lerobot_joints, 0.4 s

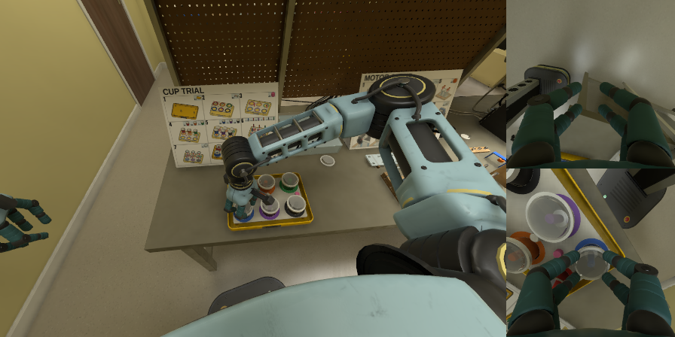R joints 96 33 -108 120 -93 75 137, 360 -69 79, 0 0 -100, -65 76 0, 30, tips 19 -22 131, 19 24 131, -19 25 131, -19 -24 131. L joints 75 86 -71 109 -90 94 32, 409 421 161, 0 0 -100, 98 17 0, 24, tips 19 20 131, 19 -20 131, -19 -20 131, -19 20 131. Torso joints 676. Base. Head -18 52. Camera 124 -22 569, 58 -19 -79, -31 -95 0
{"right_j1.pos": 96.2, "right_j2.pos": 32.5, "right_j3.pos": -108.1, "right_j4.pos": 120.3, "right_j5.pos": -93.2, "right_j6.pos": 74.8, "right_j7.pos": 137.2, "right_grip.pos": 27, "right_thumb_x.pos": 19.0, "right_thumb_y.pos": -22.2, "right_thumb_z.pos": 130.6, "right_index_x.pos": 18.6, "right_index_y.pos": 24.2, "right_index_z.pos": 130.7, "right_middle_x.pos": -18.6, "right_middle_y.pos": 24.9, "right_middle_z.pos": 131.0, "right_ring_x.pos": -18.6, "right_ring_y.pos": -23.8, "right_ring_z.pos": 131.0, "left_j1.pos": 75.1, "left_j2.pos": 86.4, "left_j3.pos": -71.3, "left_j4.pos": 108.8, "left_j5.pos": -89.8, "left_j6.pos": 93.7, "left_j7.pos": 32.2, "left_grip.pos": 21, "left_thumb_x.pos": 18.6, "left_thumb_y.pos": 20.0, "left_thumb_z.pos": 131.1, "left_index_x.pos": 18.6, "left_index_y.pos": -19.9, "left_index_z.pos": 131.0, "left_middle_x.pos": -18.6, "left_middle_y.pos": -20.2, "left_middle_z.pos": 131.2, "left_ring_x.pos": -18.6, "left_ring_y.pos": 19.6, "left_ring_z.pos": 130.9, "t1.pos": 675.7, "forward.pos": 0.0, "left.pos": 0.0, "turn_left.pos": 0.0, "pan.pos": -18.1, "tilt.pos": 52.1}

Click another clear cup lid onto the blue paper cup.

{"right_j1.pos": 95.5, "right_j2.pos": 32.5, "right_j3.pos": -108.6, "right_j4.pos": 120.0, "right_j5.pos": -94.0, "right_j6.pos": 74.3, "right_j7.pos": 137.2, "right_grip.pos": 14, "right_thumb_x.pos": 18.6, "right_thumb_y.pos": -14.7, "right_thumb_z.pos": 128.6, "right_index_x.pos": 18.6, "right_index_y.pos": 12.7, "right_index_z.pos": 127.6, "right_middle_x.pos": -18.6, "right_middle_y.pos": 12.3, "right_middle_z.pos": 127.5, "right_ring_x.pos": -18.6, "right_ring_y.pos": -10.8, "right_ring_z.pos": 127.0, "left_j1.pos": 75.1, "left_j2.pos": 86.3, "left_j3.pos": -71.3, "left_j4.pos": 108.7, "left_j5.pos": -89.8, "left_j6.pos": 93.8, "left_j7.pos": 32.2, "left_grip.pos": 21, "left_thumb_x.pos": 18.6, "left_thumb_y.pos": 20.0, "left_thumb_z.pos": 131.0, "left_index_x.pos": 18.6, "left_index_y.pos": -20.0, "left_index_z.pos": 130.9, "left_middle_x.pos": -18.6, "left_middle_y.pos": -19.9, "left_middle_z.pos": 130.8, "left_ring_x.pos": -18.6, "left_ring_y.pos": 19.6, "left_ring_z.pos": 130.6, "t1.pos": 675.5, "forward.pos": -0.1, "left.pos": 0.0, "turn_left.pos": 0.0, "pan.pos": -18.1, "tilt.pos": 52.1}
